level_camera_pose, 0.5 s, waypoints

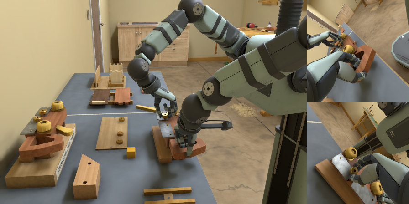R 43 391 860, 0 100 0, 97 0 22, 18, tips 12 24 104, 20 55 105, 5 54 105, -9 34 54. L 100 421 670, 0 100 0, 15 0 -99, 18, tips 13 -24 104, 21 -57 106, 6 -53 105, -8 -36 47. Base. Camera 1357, 0 37 93, 100 0 0
R511598465500600500597500522018t500500500i500500500m500500500r500500500 L525605417500600500515500401018t500500500i500500500m500500500r500500500 B500500500

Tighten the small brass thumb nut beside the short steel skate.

R511597465499600500558500418002t502515495i498491497m500493497r500500496 L525605418500600499515499401003t501478492i499511497m500510495
